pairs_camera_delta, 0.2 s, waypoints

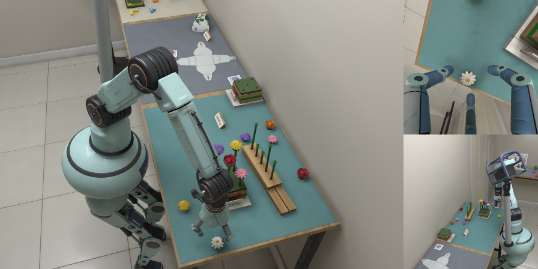R 41 308 1131, 1 69 73, 97 -19 17, 73, tips 0 -44 146, 38 22 147, -39 22 147. Base. Camera 1944, -1 -69 -72

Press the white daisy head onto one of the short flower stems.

position x=+9 y=+17 z=-14 rotation rx=-0.4 ry=+0.2 rz=-0.1 grip=+1 thumb thumb_x=+0 thumb_y=+0 thumb_z=+0 index index_x=+0 index_y=+0 index_z=-1 middle middle_x=+0 middle_y=+0 middle_z=-1 | base forward=+0 left=+0 turn_left=+0.0
